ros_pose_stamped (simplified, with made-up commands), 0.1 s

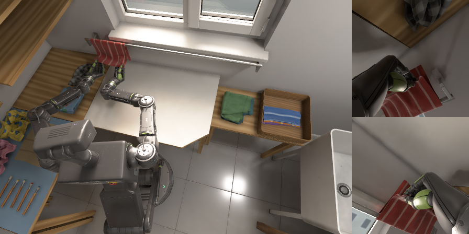R 675 -7 960, 87 -25 43, 41 -12 -90, 0, tips 17 40 125, 25 49 125, 4 46 125, -13 47 122, -28 49 109. L 741 177 959, 87 -27 42, -40 13 91, 0, tips 13 -39 125, 20 -47 124, 4 -47 125, -13 -47 122, -27 -49 109. Base. Camera -115 -402 1887, 39 5 -92, -5 -100 -7
right_pose: {position: {x: 0.6753, y: -0.0065, z: 0.9602}, orientation: {x: -0.321, y: 0.428, z: -0.676, w: 0.506}}
right_gripper: {position: 0.0000}
right_thumb: {thumb_x: 0.0169, thumb_y: 0.0405, thumb_z: 0.1246}
right_index: {index_x: 0.0246, index_y: 0.0494, index_z: 0.1255}
right_middle: {middle_x: 0.0041, middle_y: 0.0465, middle_z: 0.1252}
right_ring: {ring_x: -0.0128, ring_y: 0.0470, ring_z: 0.1217}
right_little: {little_x: -0.0276, little_y: 0.0489, little_z: 0.1092}
left_pose: {position: {x: 0.7406, y: 0.1773, z: 0.9592}, orientation: {x: 0.433, y: 0.320, z: 0.497, w: 0.680}}
left_gripper: {position: 0.0000}
left_thumb: {thumb_x: 0.0125, thumb_y: -0.0389, thumb_z: 0.1253}
left_index: {index_x: 0.0203, index_y: -0.0468, index_z: 0.1243}
left_middle: {middle_x: 0.0038, middle_y: -0.0473, middle_z: 0.1250}
left_ring: {ring_x: -0.0125, ring_y: -0.0469, ring_z: 0.1217}
left_little: {little_x: -0.0275, little_y: -0.0493, little_z: 0.1094}
base: {forward: 0.0000, left: 0.0000, turn_left: 0.000}

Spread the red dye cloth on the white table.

right_pose: {position: {x: 0.6619, y: -0.0027, z: 0.9768}, orientation: {x: -0.320, y: 0.436, z: -0.674, w: 0.503}}
right_thumb: {thumb_x: 0.0177, thumb_y: 0.0630, thumb_z: 0.1146}
right_index: {index_x: 0.0193, index_y: 0.0369, index_z: 0.1198}
right_middle: {middle_x: 0.0049, middle_y: 0.0411, middle_z: 0.1216}
right_ring: {ring_x: -0.0128, ring_y: 0.0471, ring_z: 0.1216}
right_little: {little_x: -0.0275, little_y: 0.0497, little_z: 0.1092}
left_pose: {position: {x: 0.7274, y: 0.1802, z: 0.9763}, orientation: {x: 0.443, y: 0.324, z: 0.495, w: 0.674}}
left_gripper: {position: 0.0005}
left_thumb: {thumb_x: 0.0173, thumb_y: -0.0648, thumb_z: 0.1150}
left_index: {index_x: 0.0192, index_y: -0.0354, index_z: 0.1193}
left_middle: {middle_x: 0.0047, middle_y: -0.0416, middle_z: 0.1221}
left_ring: {ring_x: -0.0125, ring_y: -0.0471, ring_z: 0.1216}
left_little: {little_x: -0.0275, little_y: -0.0495, little_z: 0.1093}
base: {forward: 0.0000, left: -0.0001, turn_left: 0.000}
